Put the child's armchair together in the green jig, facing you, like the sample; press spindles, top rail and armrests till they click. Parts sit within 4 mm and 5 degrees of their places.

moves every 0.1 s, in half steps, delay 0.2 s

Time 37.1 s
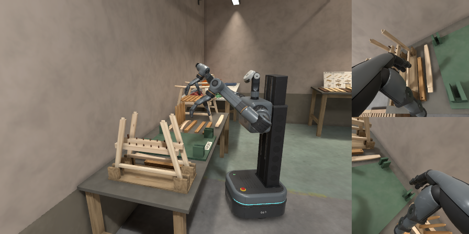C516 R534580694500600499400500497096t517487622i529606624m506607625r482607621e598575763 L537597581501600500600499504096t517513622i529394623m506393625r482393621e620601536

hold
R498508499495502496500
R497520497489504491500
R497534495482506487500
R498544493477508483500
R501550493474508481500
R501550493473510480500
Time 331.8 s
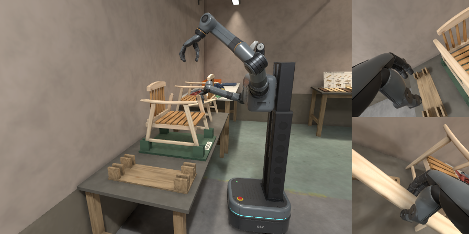C516 R558620778501600499441502581041t517517624i526575625m506575624r485575621e656603736 L520508566502600499599498483055t517489624i527418625m506418625r484418621e599515515

R424448462500518500500
R429450463502516501500
R438456468500514503500
R453464476499510502500
R473480485500506500500
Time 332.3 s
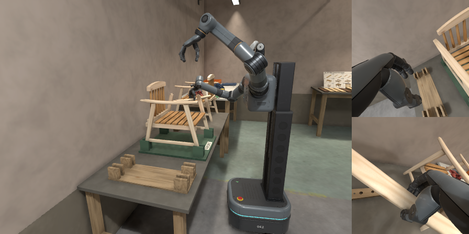C516 R537606768501600500455501590041t517517624i526575625m506575624r485575621e631598737 L520508566502600499599498483055t517489624i527418625m506418625r484418621e599515515

hold
hold
hold
hold
hold
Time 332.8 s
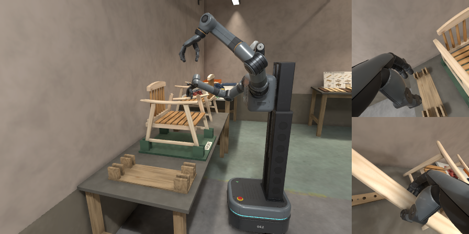C516 R532603766501600500459500591041t517517624i526575625m506575624r485575621e623595736 L520508566502600499599498483055t517489624i527418625m506418625r484418621e599515515

R500496500e507484514
R498496499e521460534
Re531440544
R501496498e529432543
R500496497e526428538
Re523426532
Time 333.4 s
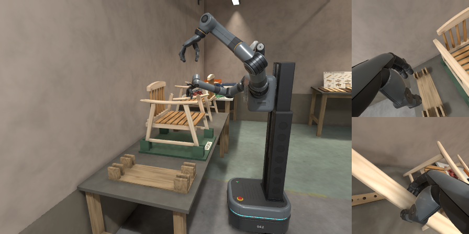C516 R532603766501600500459500591041t517517624i526575625m506575624r485575621e627588742 L520508566502600500599498483055t517489624i527418625m506418625r484418621e599515515

R500496497e519424527
R500496497e514426520
R500496497497498500500e510430513
Re508432509
R501498498e508434506
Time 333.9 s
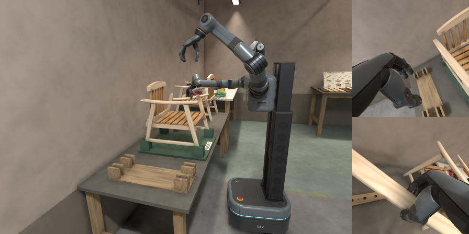C516 R532603766501600500460500592041t517517624i526575625m506575624r485575621e632568750 L520508566502600500599498483055t517489624i527418625m506418625r484418621e599515515

Re503438503 Le499504502
Re503446500
Re500452497
R501498498e498456496
Re497460495
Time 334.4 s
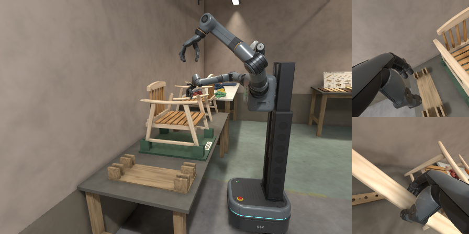C516 R532603766501600499459501591041t517517624i526575625m506575624r485575621e634551751 L520508566502600500599498483055t517489624i527418625m506418625r484418621e599515515

Re497462495
Re497468495
Re495468493
R500500497e494468492
Re492468491
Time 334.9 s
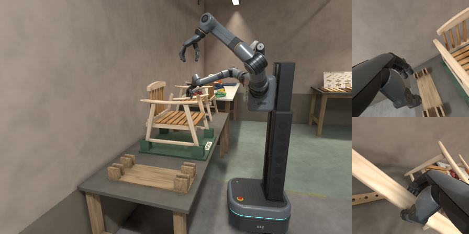C516 R532603766501600500459501591041t517517624i526575625m506575624r485575621e633541750 L520508566502600499599498483055t517489624i527418625m506418625r484418621e599515515

Re492468491
Re492470491
Re491470489
hold
hold
